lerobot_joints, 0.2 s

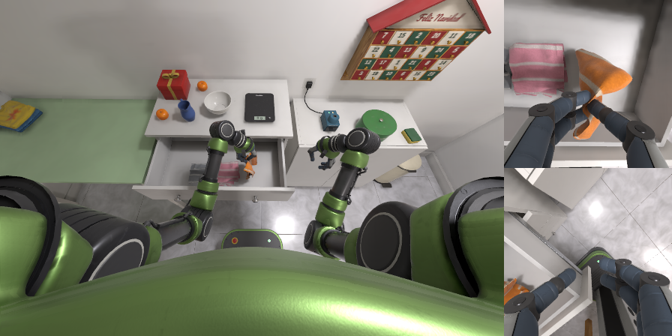R joints 22 1 126 40 -108 128, 444 -292 1022, 0 0 -100, -65 -76 0, 29, tips 0 -24 145, 12 22 146, -12 22 147. L joints -15 9 104 43 -97 116, 495 26 958, 1 -7 -100, -1 -100 7, 0, tips 0 8 145, 12 -5 147, -12 -4 147. Torso joints 699. Base. Head 0 64. Camera 95 -1 1683, 43 0 -90, 0 -100 0
{"right_j1.pos": 21.5, "right_j2.pos": 1.2, "right_j3.pos": 126.4, "right_j4.pos": 39.9, "right_j5.pos": -107.8, "right_j6.pos": 128.2, "right_grip.pos": 23, "right_thumb_x.pos": 0.0, "right_thumb_y.pos": -23.5, "right_thumb_z.pos": 145.5, "right_index_x.pos": 11.5, "right_index_y.pos": 22.0, "right_index_z.pos": 146.5, "right_middle_x.pos": -11.5, "right_middle_y.pos": 22.2, "right_middle_z.pos": 146.9, "left_j1.pos": -14.7, "left_j2.pos": 9.0, "left_j3.pos": 104.2, "left_j4.pos": 42.7, "left_j5.pos": -96.9, "left_j6.pos": 115.7, "left_grip.pos": 0, "left_thumb_x.pos": 0.0, "left_thumb_y.pos": 7.8, "left_thumb_z.pos": 145.4, "left_index_x.pos": 11.5, "left_index_y.pos": -4.8, "left_index_z.pos": 147.1, "left_middle_x.pos": -11.5, "left_middle_y.pos": -4.2, "left_middle_z.pos": 146.5, "t1.pos": 699.1, "forward.pos": 0.0, "left.pos": 0.0, "turn_left.pos": 0.0, "pan.pos": 0.1, "tilt.pos": 64.2}

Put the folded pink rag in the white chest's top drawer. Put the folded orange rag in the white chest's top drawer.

{"right_j1.pos": 21.5, "right_j2.pos": 1.2, "right_j3.pos": 126.5, "right_j4.pos": 39.9, "right_j5.pos": -107.7, "right_j6.pos": 128.2, "right_grip.pos": 22, "right_thumb_x.pos": 0.0, "right_thumb_y.pos": -23.8, "right_thumb_z.pos": 145.6, "right_index_x.pos": 11.5, "right_index_y.pos": 21.7, "right_index_z.pos": 146.4, "right_middle_x.pos": -11.5, "right_middle_y.pos": 22.5, "right_middle_z.pos": 146.9, "left_j1.pos": -6.1, "left_j2.pos": 7.3, "left_j3.pos": 105.9, "left_j4.pos": 45.1, "left_j5.pos": -102.4, "left_j6.pos": 109.8, "left_grip.pos": 0, "left_thumb_x.pos": 0.0, "left_thumb_y.pos": -11.8, "left_thumb_z.pos": 135.4, "left_index_x.pos": 11.5, "left_index_y.pos": 12.0, "left_index_z.pos": 138.4, "left_middle_x.pos": -11.5, "left_middle_y.pos": 9.8, "left_middle_z.pos": 139.5, "t1.pos": 699.1, "forward.pos": 0.1, "left.pos": 0.2, "turn_left.pos": 0.0, "pan.pos": 0.2, "tilt.pos": 64.2}
